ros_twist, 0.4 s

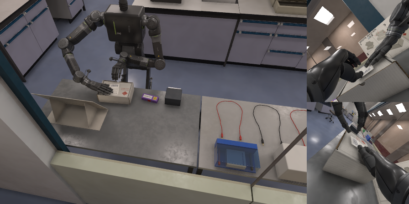R 452 -106 34, 7 36 -93, 13 92 36, 29, tips 55 104 75, 26 143 97, 5 154 102, -18 144 98, -40 122 85. L 365 -22 124, 77 0 -64, -64 5 -77, 21, tips 15 -29 124, 21 -65 125, 4 -65 125, -13 -66 122, -27 -68 109. Base. Camera 1490 495 1236, -64 -12 -76, -17 99 -2

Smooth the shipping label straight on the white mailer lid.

right_twist: {linear: {x: -0.008, y: 0.002, z: 0.011}, angular: {x: 0.00, y: 0.00, z: 0.00}}
right_gripper: {position: 0.014}
right_thumb: {thumb_x: 0.000, thumb_y: 0.000, thumb_z: 0.000}
right_index: {index_x: 0.003, index_y: 0.000, index_z: 0.000}
right_middle: {middle_x: -0.001, middle_y: -0.002, middle_z: 0.000}
right_ring: {ring_x: 0.003, ring_y: 0.007, ring_z: -0.004}
right_little: {little_x: 0.000, little_y: 0.000, little_z: 0.000}
left_twist: {linear: {x: 0.002, y: 0.013, z: 0.010}, angular: {x: 0.00, y: 0.00, z: 0.00}}
left_gripper: {position: 0.028}
left_thumb: {thumb_x: 0.000, thumb_y: 0.015, thumb_z: 0.000}
left_index: {index_x: 0.000, index_y: -0.015, index_z: 0.000}
left_middle: {middle_x: 0.000, middle_y: -0.015, middle_z: 0.000}
left_ring: {ring_x: 0.000, ring_y: -0.012, ring_z: 0.000}
left_little: {little_x: 0.000, little_y: -0.016, little_z: 0.000}
cmd_vel: {linear: {x: 0.000, y: 0.000}, angular: {z: 0.000}}
